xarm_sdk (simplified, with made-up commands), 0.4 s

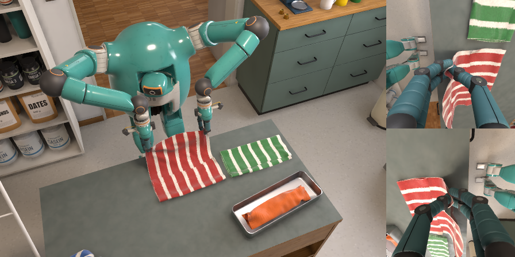R 376 -126 969, 12 0 -99, -99 2 -12, 0, tips 0 -3 146, 12 5 147, -12 4 147. L 370 134 969, 11 0 -99, 99 -2 11, 0, tips 0 3 146, 12 -4 147, -12 -5 147. Base. Camera 1264 -240 2101, -62 22 -76, 34 94 -1
right.set_servo_cartesian([375.9, -126.3, 968.6, -173.3, 0.2, -91.3])
right.set_gripper_position(0)
right.move_thumb(0.0, -2.8, 145.9)
right.move_index(11.5, 4.5, 146.6)
right.move_middle(-11.5, 4.2, 147.0)
left.set_servo_cartesian([369.6, 133.5, 969.2, 173.6, -0.1, 89.0])
left.set_gripper_position(0)
left.move_thumb(0.0, 3.4, 146.1)
left.move_index(11.5, -3.9, 147.1)
left.move_middle(-11.5, -4.7, 146.9)
base.move(0.0, 0.0, 0.0)

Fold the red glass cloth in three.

right.set_servo_cartesian([412.6, -126.8, 979.3, -176.8, 0.1, -91.3])
right.move_thumb(0.0, 23.9, 127.8)
right.move_index(11.5, -15.8, 135.8)
right.move_middle(-11.5, -17.7, 135.0)
left.set_servo_cartesian([405.4, 133.1, 980.3, 176.8, -0.2, 89.0])
left.move_thumb(0.0, -24.1, 128.0)
left.move_index(11.5, 18.0, 135.1)
left.move_middle(-11.5, 16.8, 135.2)
